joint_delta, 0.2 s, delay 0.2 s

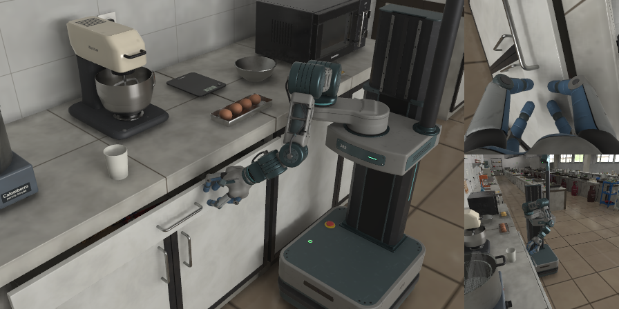R joints 61 -83 62 99 52 15 149, 561 -256 73, 23 -73 -64, -84 -49 25, 43, tips 0 -34 157, 29 0 156, 0 28 156, -33 0 158. Torso joints 517. Camera 1491 689 1024, -63 -58 -52, -68 74 0

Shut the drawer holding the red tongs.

R532539500497489452457517t500500500i515500504m500516504r501500500
